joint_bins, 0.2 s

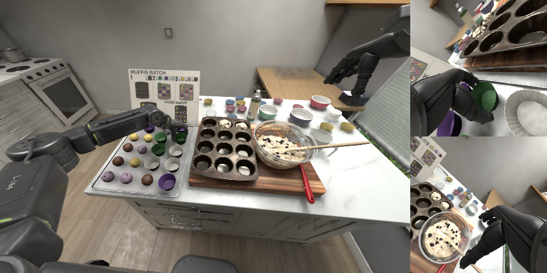R joints 157 59 -125 107 102 -77 43, 477 -277 1292, 0 0 -100, 100 0 0, 81, tips 13 -10 103, 18 89 104, 3 90 105, -11 90 102, -24 88 86. L joints 76 47 -86 85 81 -46 -1, 610 186 954, 0 1 -100, -78 63 0, 60, tips 13 -3 105, 20 -76 106, 5 -75 105, -8 -34 55, -17 -33 50. Torso joints 764. Base. Camera 135 8 1437, 71 8 -70, 11 -99 0

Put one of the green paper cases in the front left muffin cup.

128 128 128 128 128 128 128 255 128 128 128 128 128 128 128 128 128 128 128 128 128 128 128 136 127 132 129 132 118 130 137 128 125 128 128 130 128 128 129 128 128 128 127 128 128 127 129 128 128 128
